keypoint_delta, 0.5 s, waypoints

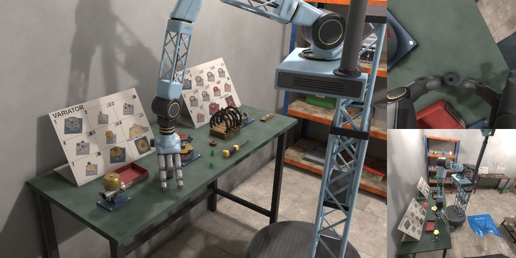R -100 804 1339, 0 100 -1, 19 -1 -98, 42, tips 0 -34 158, 30 125 157, 0 32 160, -30 124 157. Camera 832, 0 42 91, 100 0 0

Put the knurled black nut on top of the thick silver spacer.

R499525500501501495500501503t500500500i500500500m500500500r500500500
